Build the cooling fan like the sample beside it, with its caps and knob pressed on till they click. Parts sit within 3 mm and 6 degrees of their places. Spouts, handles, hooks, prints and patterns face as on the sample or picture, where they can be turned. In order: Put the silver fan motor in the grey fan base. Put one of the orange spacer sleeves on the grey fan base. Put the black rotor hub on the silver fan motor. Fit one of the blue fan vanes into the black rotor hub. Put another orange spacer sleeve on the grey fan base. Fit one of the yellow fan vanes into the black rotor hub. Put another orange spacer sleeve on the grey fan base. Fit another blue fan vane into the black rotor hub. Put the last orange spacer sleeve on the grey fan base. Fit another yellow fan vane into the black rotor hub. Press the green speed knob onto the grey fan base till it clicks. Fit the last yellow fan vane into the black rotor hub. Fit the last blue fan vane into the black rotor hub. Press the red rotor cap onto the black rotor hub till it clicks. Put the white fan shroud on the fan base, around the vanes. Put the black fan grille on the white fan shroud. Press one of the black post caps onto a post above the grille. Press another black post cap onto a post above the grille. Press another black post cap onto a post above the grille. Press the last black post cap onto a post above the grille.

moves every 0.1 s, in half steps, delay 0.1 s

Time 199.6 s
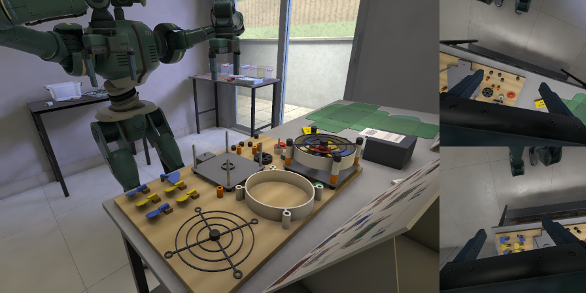C525 R422532437500600500567500574110e352490412 L505539482500600501567499574110e516494555

hold
B503499499
B512496495
B525492490
B537487484
B547483480
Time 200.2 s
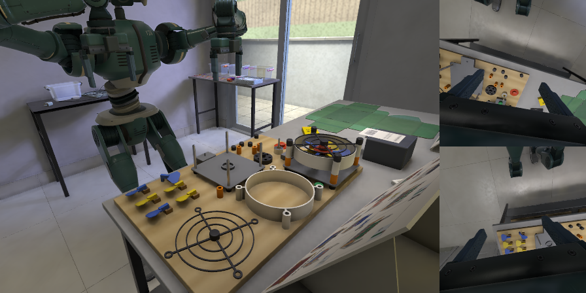C525 R423532431500600500569500573110e352490408 L507539474500600500568500573110e519494549

B554481478
B559480476
B561479475
B560479475
B556480476
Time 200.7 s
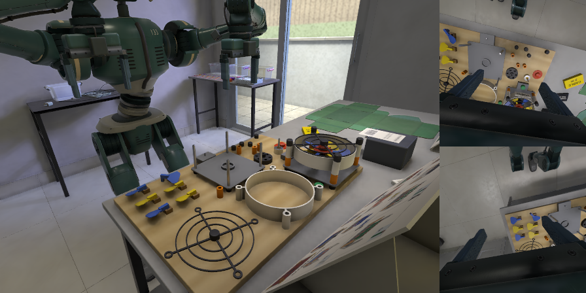C525 R429532400500600500575500566110e356490385 L516539435500600501575499567110e533494511

B550482479
B542485482
B531489487
B519494492
hold
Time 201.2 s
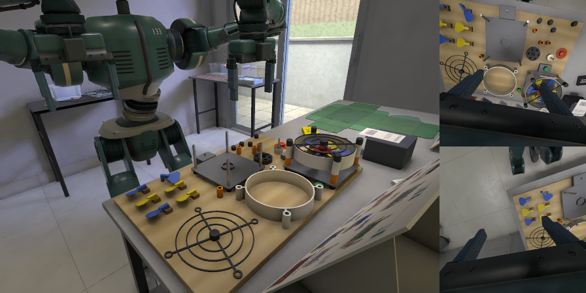C525 R430532376500600501579499561110e357490364 L520539405500600501579499562110e543494477

hold
hold
hold
hold
hold
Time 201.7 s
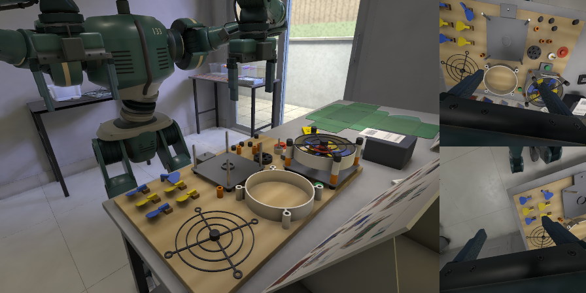C525 R430532376500600500579500561110e357490363 L520539405500600501579499561110e544494475

hold
E503502
E521517
E549539
E575560
E584567
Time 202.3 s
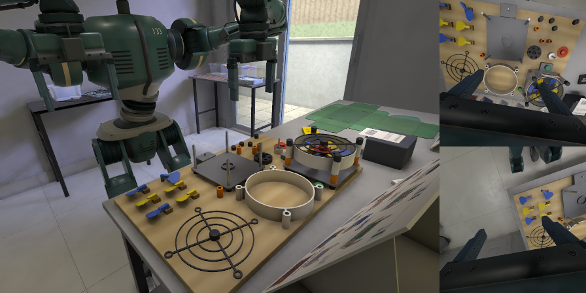C525 R430532376500600500579500561110e357490363 L520539405500600501579499561110e544494475

E570556
hold
hold
hold
hold
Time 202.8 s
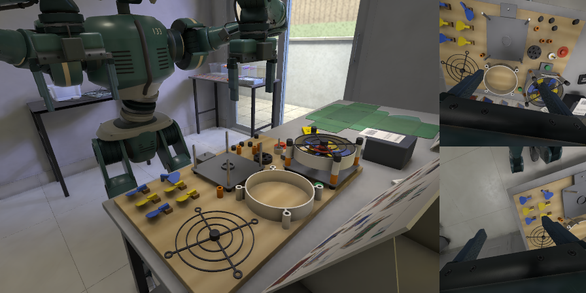C525 R430532376500600500579500561110e357490363 L520539405500600501579499561110e544494475

hold
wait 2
L504504505500486500460
L509510511500468500460
L517520523500442500460
L524530532500420500460
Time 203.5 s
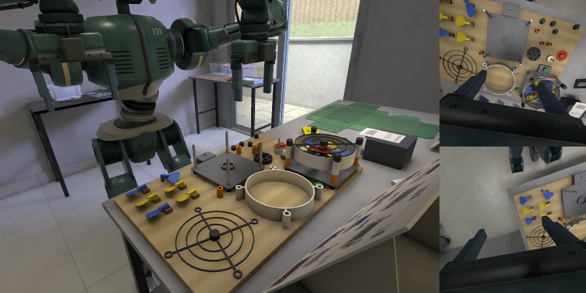C525 R430532376500600500579500561110e357490363 L521540406500600501572499570095e544495477

L530536538498402501460
L531538539498394501466
L531538539500392500500e513508549
L531538539500392500500e510508546
L531538539500392500500e510512549
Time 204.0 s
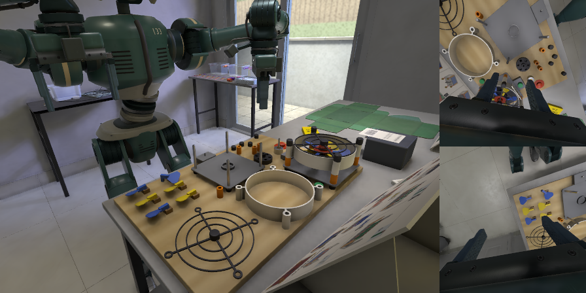C525 R430532376500600500579500561110e357490363 L528549416500600500493500600050e548498488

L532542541500392500500e508512546
L532542541500392500500
L531542539498394501500
L531544539500392500500
L531546539500392500500
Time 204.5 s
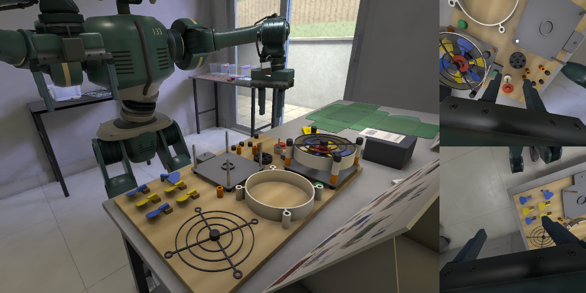C525 R430532376500600500579500561110e357490363 L537560427501600500413501549043e550502501

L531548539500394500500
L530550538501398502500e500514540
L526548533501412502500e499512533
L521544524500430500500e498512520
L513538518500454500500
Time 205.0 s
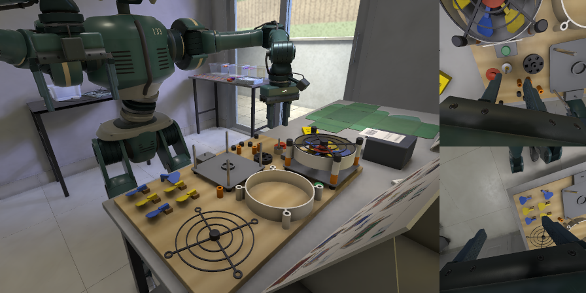C525 R430532376500600500579500561110e357490363 L544573437500600501409500459043e551507510

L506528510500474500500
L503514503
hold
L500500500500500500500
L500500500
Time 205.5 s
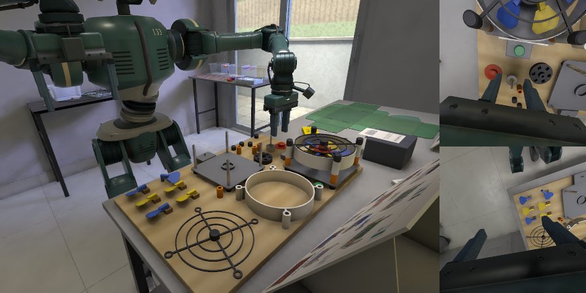C525 R430532376500600500579500561110e357490363 L546579439500600501421501439043e550509512

L498500501
L494496505
L488494513
L480496520
L475500524
L481506518
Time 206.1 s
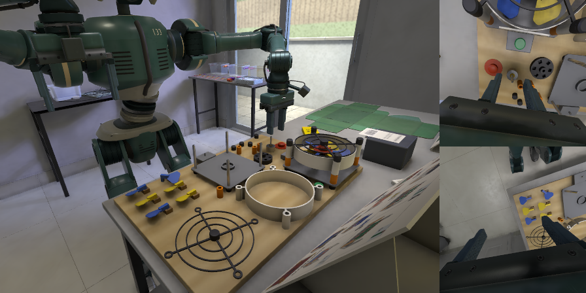C525 R430532376500600500579500561110e357490363 L543579443500600501421500439043e550509515

L492510509
L497508503
hold
hold
hold
L500518500
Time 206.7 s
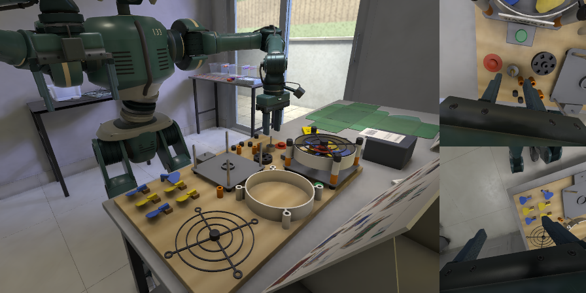C525 R430532376500600500579500561110e357490363 L541580444500600501421500439043e550509517

L500536500
L501552502
L502556499
L500548500
L500534500
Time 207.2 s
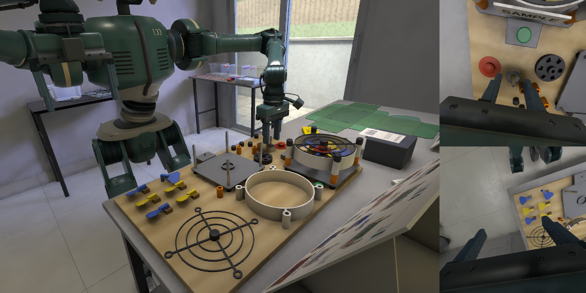C525 R430532376500600500579500561110e357490363 L541590444500600501421500439043e550512515

L500518500
hold
L500500500
L500500500500500500460
L500500500500500500460
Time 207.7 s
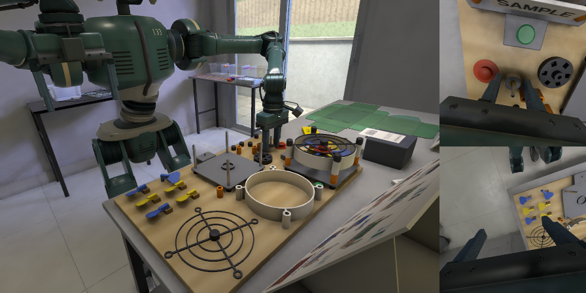C525 R430532376500600500579500561110e357490363 L541594444500600501421501439043e550514514

L500500500500500500463
hold
hold
hold
R507506499500514500460 L499482498
R516512500500532500460 L492462494
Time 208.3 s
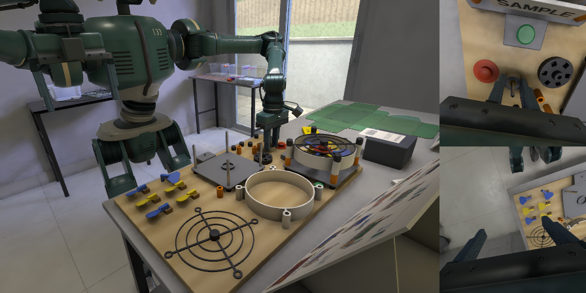C525 R430532376500600500579500561110e357490363 L541594444500600501421501439028e550514514

R531524500500560500460 L468444472e505474475
R543534498500584500460 L439438447
R550540497500600500460e548486491 L417450424
R553542497499606498460 L403474414
R554542499497610500460 L399494412
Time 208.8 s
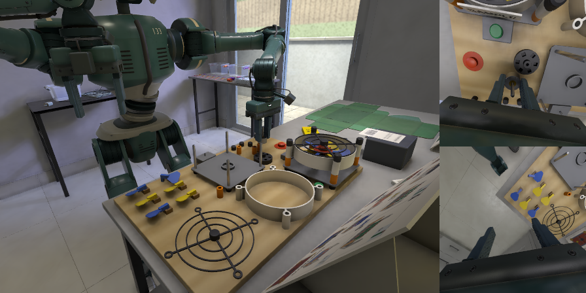C525 R439539375500600500600500506069e365488361 L530582434500600501421501439028e551509504

R554544499500610500500 L401510414
R555544500499610498500e557494496 L415520425
R554544499499610498500e557492499 L433524439
R554544499499610498500 L458522462
R554546499499610498500 L478520480
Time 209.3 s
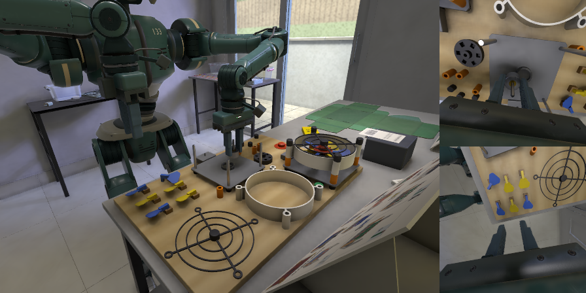C525 R454551375499600500558500419029e381487359 L506584413501600501421501439028e545512474

R555546500499610498500 L491514492
R555546500499608498500e560504506 L499508498
R552546500499608498500e560504509
R554548499499610498500e560510509
R554550499499610498500e562516511
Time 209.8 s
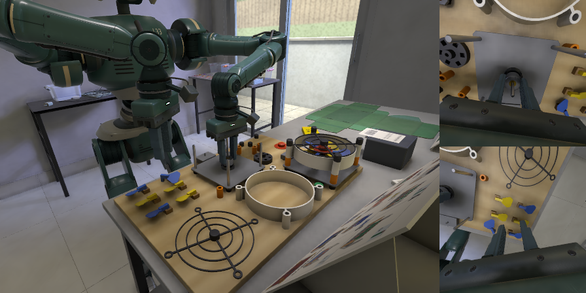C525 R468563375499600500462500407029e398488361 L503588411500600501421501439028e544514471

R554550499499610498500e561518514
R552552500499608498500e558520516
R551554499499604498500
R544552499500590497500
R536546499500574497500
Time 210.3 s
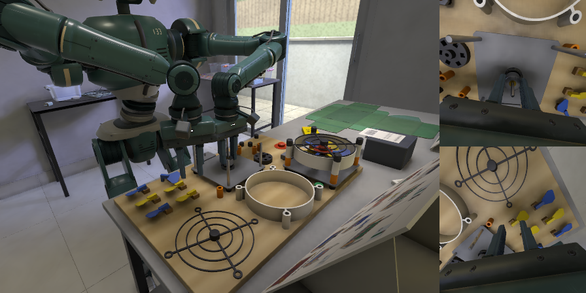C525 R483577375499600501402500481029e414494364 L503588411500600501421501439028e544514471

R523536499499548498500
R513528500499526498500
R506516500500512500500
R502506499500504500500
hold
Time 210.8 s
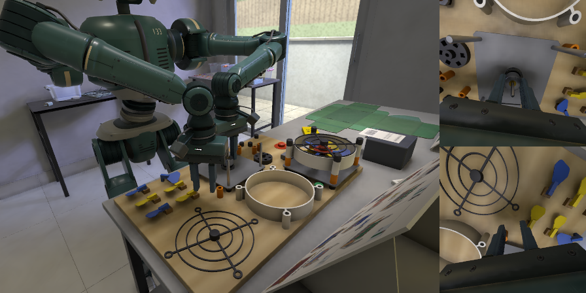C525 R488586375500600501402500522029e421499367 L503587411500600501421501439028e544514471

R500498500
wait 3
L499502498500498500500
L499506498
L499510498
L500510500
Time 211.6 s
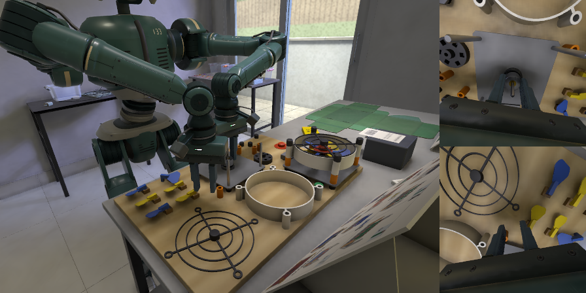C525 R489586375501600501402500521029e421499367 L503588410500600501421501438028e544514471

L500510500
L500508500
hold
hold
hold
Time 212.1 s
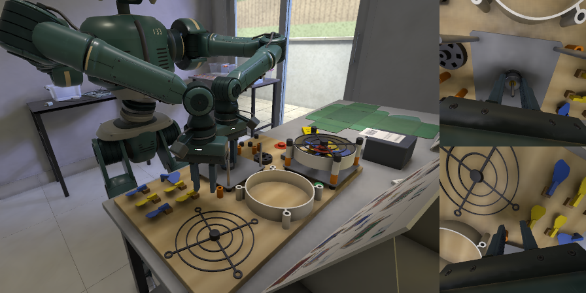C525 R489586375501600501402500521029e421499367 L503590410500600501421501438028e543515470

hold
L500500500500500500510
hold
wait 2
R501500502 L500498500
R507498505 L500486500
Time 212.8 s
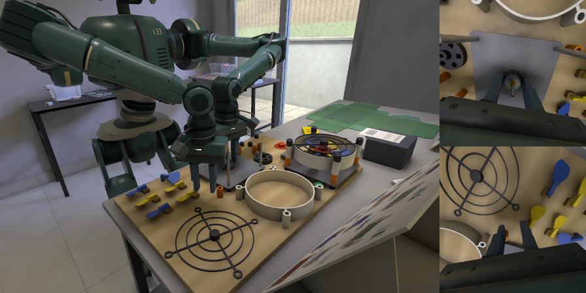C525 R489586375501600501402500521029e421499367 L503590410500600501421501438038e543515470

R515494511 L500470500
R521494516 L501450502e503468503
R525494521 L503436503500500500491
R525498521 L512442508
R524502519 L530460517
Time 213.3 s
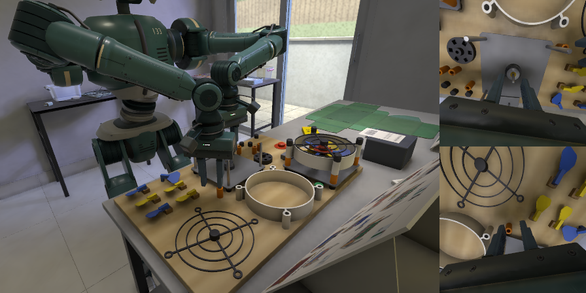C525 R493585378500600501402500521029e424499369 L504579411501600500421501438029e544510471

R517506514 L558484532
R509508508 L583504545
R505506503 L591522551
L587532550
L572536541
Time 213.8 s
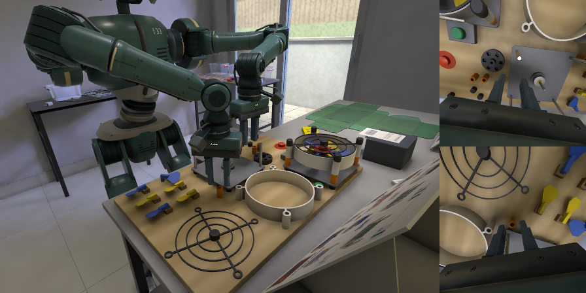C525 R497586381500600501402500521029e428501371 L522578421500600501421500438029e549508487

L553534531
L530530517
L512522505e501500504
L503512500
hold
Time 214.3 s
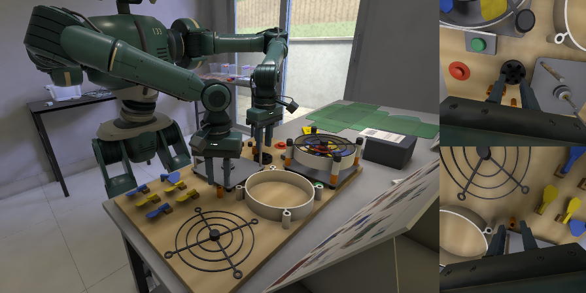C525 R497586381500600501402500521029e428501371 L532586427500600501421501438029e551511497

hold
L500500500
hold
R500508500
R501524502
R503532503
R501532502
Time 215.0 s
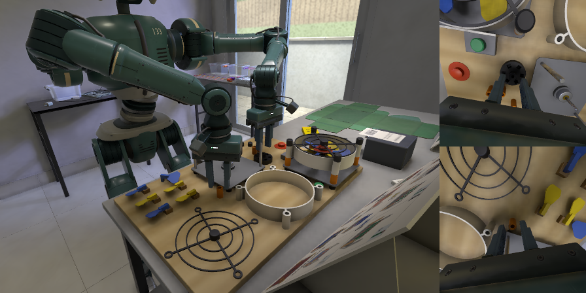C525 R497589381500600501402500521029e429502371 L532586427500600501421501438029e551511496

R500522500
R500510500
hold
hold
R498500501500500500471
hold
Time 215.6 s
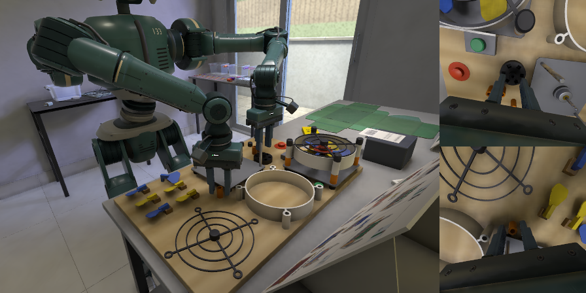C525 R497593381501600501402500522029e430505372 L532586427500600501421501438029e551511496

R500500500
hold
hold
hold
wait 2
R500482500
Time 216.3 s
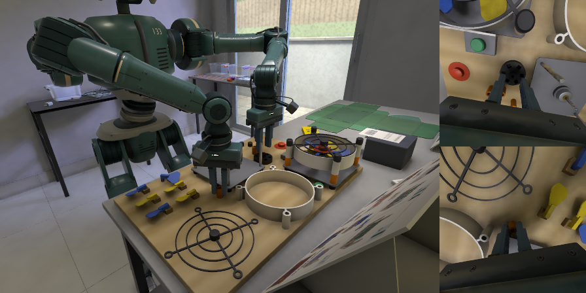C525 R497593381501600501402500522015e430505372 L532586427500600501421501438029e551511496

R500460500
R504424502500492500500
R508398506501478502500
R514394514501454502500
R518412521500434500500
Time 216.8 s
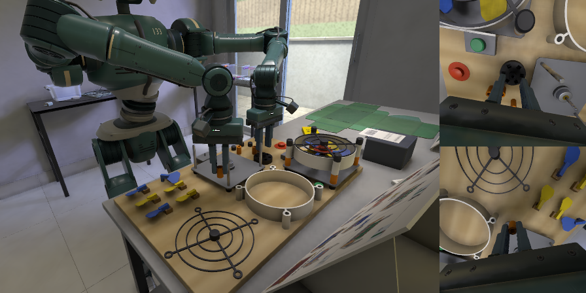C525 R498575382500600501401500510015e428497371 L532586427500600501421501438029e551511496

R521448524500428500500
R520484520500434500500
R513508515502452499500
R508516509502472499500
R503514503500488500500
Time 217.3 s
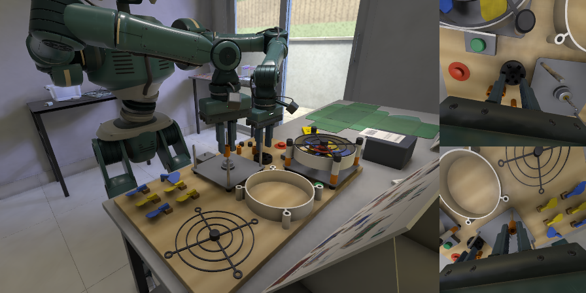C525 R502567387501600501410501457015e430494374 L532586427500600501421501438029e551511496

hold
R502504499
hold
hold
hold
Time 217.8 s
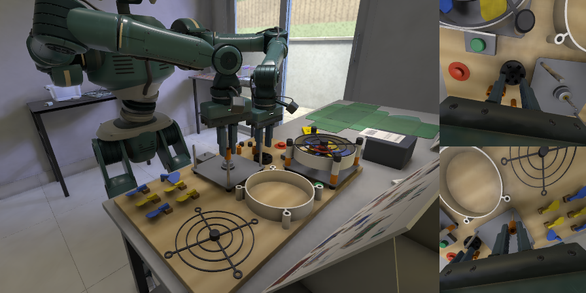C525 R503569387500600501411501454015e431496374 L532586427500600501421501438029e551511496

hold
R500502500
R500504500
R498508501
R500510500
R500510500
R500508500
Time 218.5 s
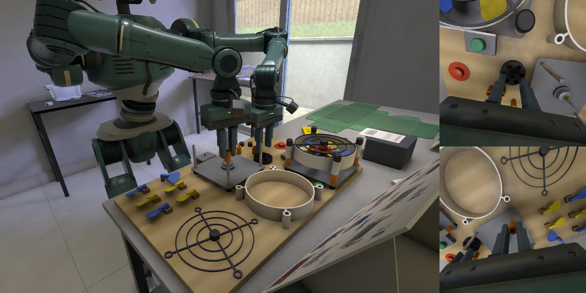C525 R503571387500600501411501454015e431497374 L532586427500600501421501438029e551511496

hold
hold
hold
R500512500
R500528500
R500544500
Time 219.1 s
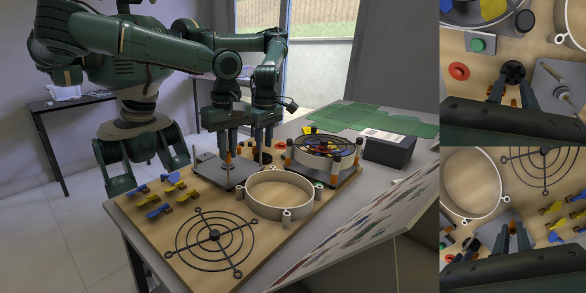C525 R503572388500600501411501454015e431498374 L532586427500600501421501438029e551511496

R500552500 L500504500
R500554500 L500516500500502500500
R500550500e510520505 L500528500
R500540500 L500532500
R500526500 L500528500
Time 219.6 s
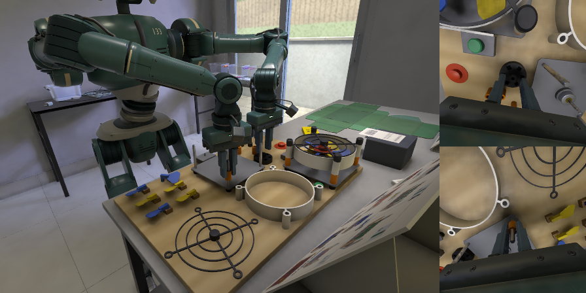C525 R503585388500600501411501454015e433504375 L532589427500600501421501439029e551512496

R500514500 L500518500
hold
hold
R500498500500500500510 L498500501500500500470
R500498500500500500509
